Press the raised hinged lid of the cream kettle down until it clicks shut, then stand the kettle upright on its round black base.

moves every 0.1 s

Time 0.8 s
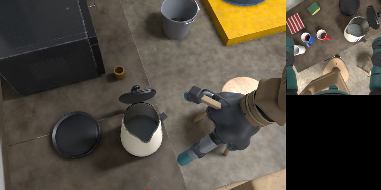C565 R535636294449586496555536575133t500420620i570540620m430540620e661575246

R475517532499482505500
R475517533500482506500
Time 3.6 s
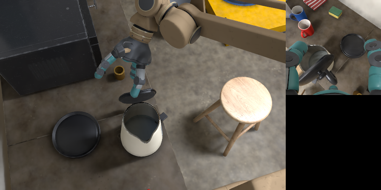C565 R492673344463568437443537573116t500443625i557533624m428541619e585602307

Rt500519497i486492502
Rt500514495
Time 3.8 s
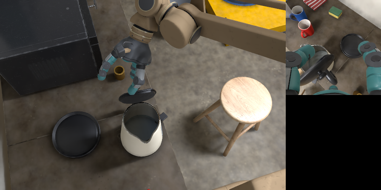C565 R492673344463568437443537573102t500455623i549529626m428541619e585601307

Rt500509496i493496500
Ri494497499
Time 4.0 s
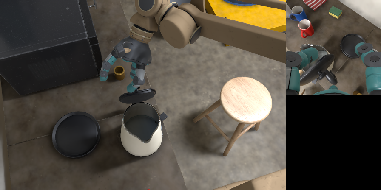C565 R492673344463568437443537573096t500460620i546526626m428541619e585601307

Ri495497499
Ri495497499
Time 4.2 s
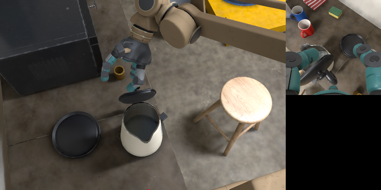C565 R492673344463568437443537573093t500461620i543525625m428541619e585601307

Ri495497498
hold
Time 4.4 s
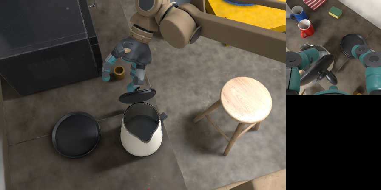C565 R492673344463568437443537573091t500461620i541524624m428541619e585601307

Ri496498498
R501499497i496498498
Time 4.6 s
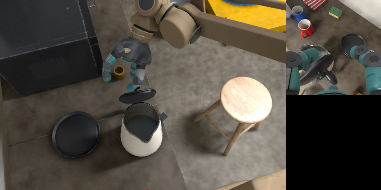C565 R492673344463568437443537573089t500462620i538522623m428541619e585601307

R502499492i496498497
R504498485500501500500i496498497
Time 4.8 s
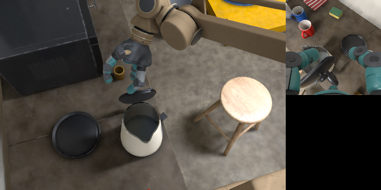C565 R493673342462568437443537573087t500462620i535520621m428541619e586600306

R505497480
R506496478
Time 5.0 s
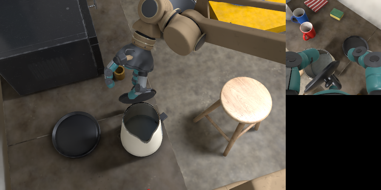C565 R494672337462568437444537574086t500462620i534519620m428541619e587598303

R505497478
R506500474
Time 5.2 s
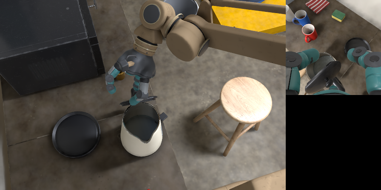C565 R495672332462568437443537574085t500462620i533519620m428541619e588595301

R507503470
R507507470
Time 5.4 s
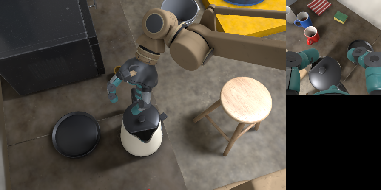C565 R496673325462568437444536574085t500462620i533519620m428541619e590592297

R506511472
R506513476
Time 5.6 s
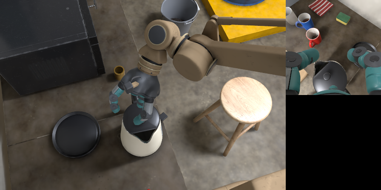C565 R498676319462568437443536574085t500462620i533519620m428541619e590590295

R505514480
R504513485
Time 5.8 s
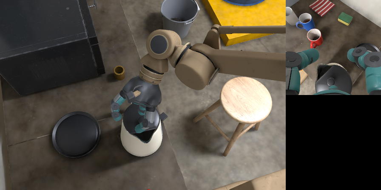C565 R499679315462568437443536574085t500462620i533519620m428541619e590589293

R503511489
R502509493
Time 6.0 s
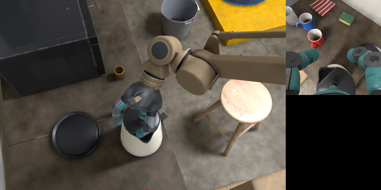C565 R499681313462568437443537574085t500462620i533519620m428541619e590589293

R501508497
R500505500
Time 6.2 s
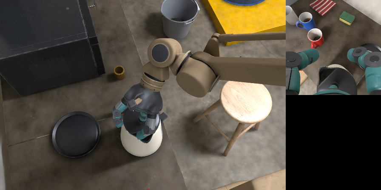C565 R499682313462568438444536574085t500462620i533519620m430541619e590590293

hold
R499503499500500500500m497502498
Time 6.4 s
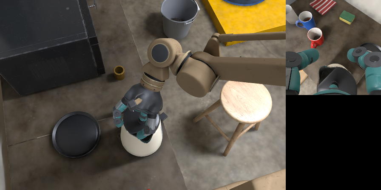C565 R499682313462569438444536574084t500462620i533519620m430540620e589590293

Rm494504495
hold
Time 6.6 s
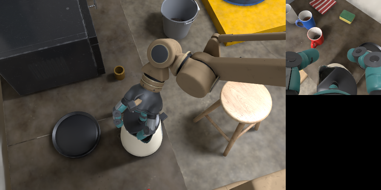C565 R499683313463569439444536575085t500462620i533519620m430541619e590590293

R499500502
R498498506m493504495
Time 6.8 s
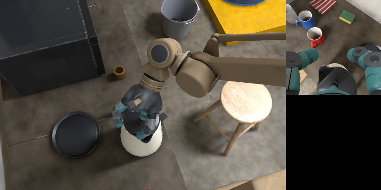C565 R499682313463569438444536574086t500462620i533519620m428542617e590590293

R495495514
R491493522m499501500
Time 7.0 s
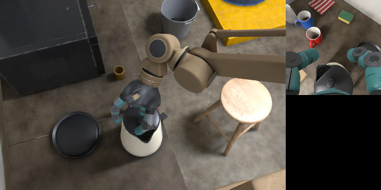C565 R498681317462569438444536574089t500462620i533519620m424544615e589591294

R485497529499501500500m503498503
R478503535499501500500m505497504
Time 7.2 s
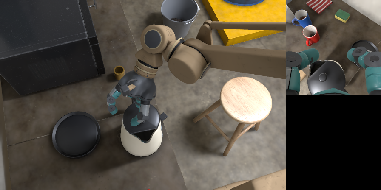C565 R494681324462568438444537574089t500462620i533519620m424544616e587593297

R474508537
R474510536
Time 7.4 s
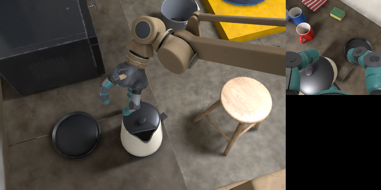C565 R488683332462568437444537574086t500462620i533519620m427542618e583600302

R479515529499501501500
R487523519
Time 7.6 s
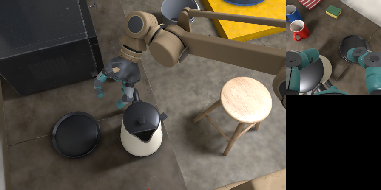C565 R484687338462567437444538574086t500462620i533519620m428542618e579607307

R494529510
R500531503
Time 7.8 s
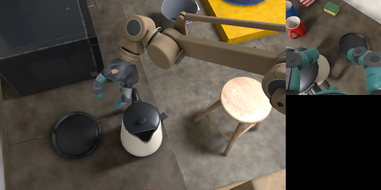C565 R483694340461567437444538574086t500462620i533519620m428542618e577612309

R509524501501500500500
R520513503
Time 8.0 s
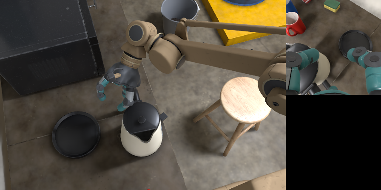C565 R484698340461567437444537574086t500462620i533519620m428542618e576614311

R529504504
R532501503
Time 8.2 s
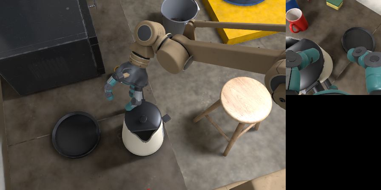C565 R492699341461567437444537574085t500462620i533519620m429541619e579612311

R532500500m499500499
R532499497m497502497
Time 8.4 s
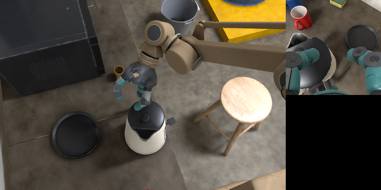C565 R499699341461567437444537574085t500462620i533519620m429541619e582609311

R528498499m495503496
R523497504
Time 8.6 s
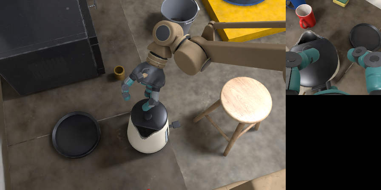C565 R503699340461567437444536574086t500462620i533519620m428541618e585606311

R517496514
R511496524m498501499
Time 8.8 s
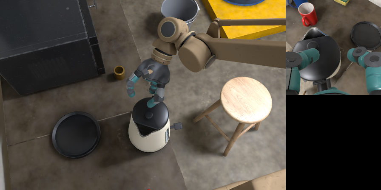C565 R508698344461567437444537574087t500462620i533519620m426543616e586605312

R511500532m501500501
R514506536m503498503
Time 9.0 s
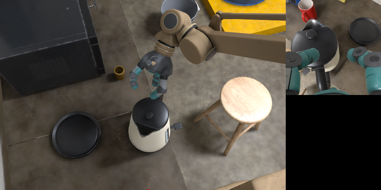C565 R510698352461567437444537574088t500462620i533519620m425543616e587607315

R519513532500499500500
R524519523501498502500
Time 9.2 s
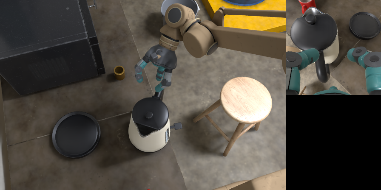C565 R515702358462567437443537574086t500462620i533519620m427542618e589611319

R525522513502498503500
R523523507502498502500
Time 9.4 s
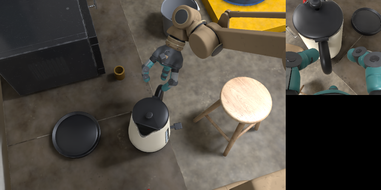C565 R520707360461567437441534573086t500462620i533519620m428541618e590613322

R518518504501498501500
R512512502501498501500
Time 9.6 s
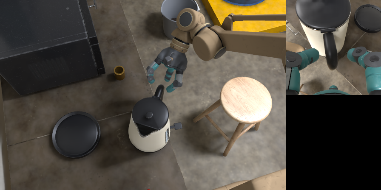C565 R524711361461567437440533573085t500462620i533519620m428541619e591615324

R507506501
hold
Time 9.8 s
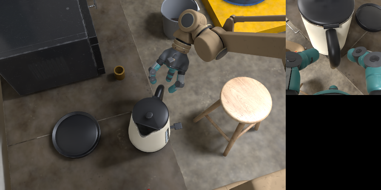C565 R525712361461567437439532572085t500462620i533519620m429541619e592615325

hold
R499500499
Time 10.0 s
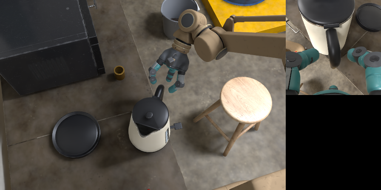C565 R525712361461567437439532572085t500462620i533519620m429541619e592615325

R497502499501500500500
R494505497
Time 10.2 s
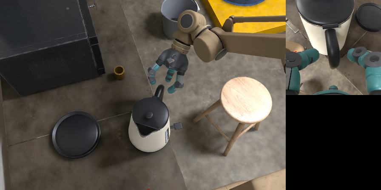C565 R524712361461568438439532573085t500462620i533519620m429541619e591615325

R493511493
R493515489
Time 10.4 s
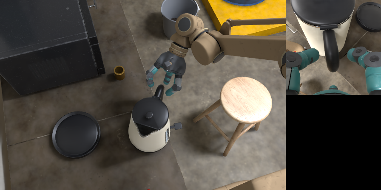C565 R522715359461568438439532573085t500462620i533519620m429541619e590617325

R494514489
R495511491
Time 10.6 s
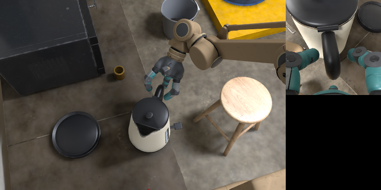C565 R521718357461568438439532573085t500462620i533519620m429541619e588618325

R496509494
R498507496
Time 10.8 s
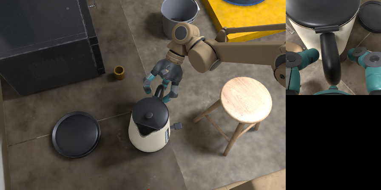C565 R520720356461568438439532573085t500462620i533519620m429541619e587619325

R499503497
hold
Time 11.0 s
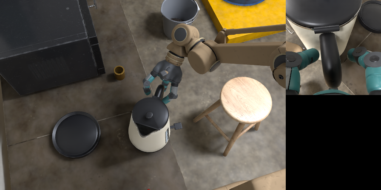C565 R520721356461568438439532573085t500462620i533519620m429541619e587620325

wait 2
Rt500502500i498499500m503498501
Rt500505500i496497500m506496501
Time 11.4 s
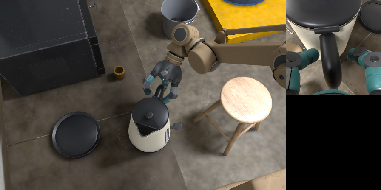C565 R520721355461568438439532573084t500462620i533519620m429541619e587620325

Rt500505500
Rt500505500i496497500
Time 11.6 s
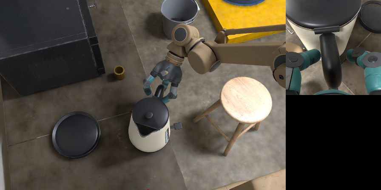C565 R520721355461568438439532573077t500465620i531518620m434538620e587620325

Rt500505500i495497500m503498499
Rt500505500m503498500
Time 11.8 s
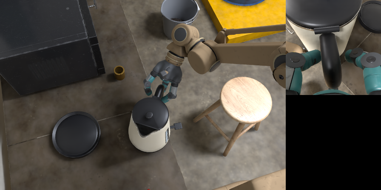C565 R520721355461568438439532573072t500468620i529516620m436537620e587620325

Rt500505500i495497500m504498500
Rt500505500i495497500m504498500
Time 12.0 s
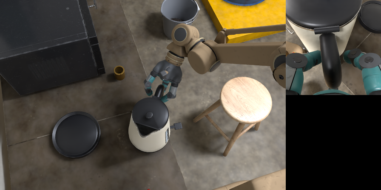C565 R520721355461568438439532573067t500471620i526515620m438536620e587620325

Rt500505500i495497500
Rt500505500i495497500m499500500
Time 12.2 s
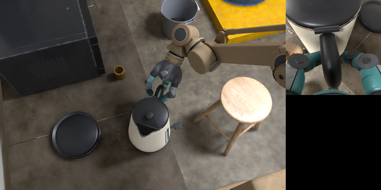C565 R520721355461568438439532573061t500474620i524514620m439535620e587620325

Rt500506500i495497500
Rt500506500i494497502
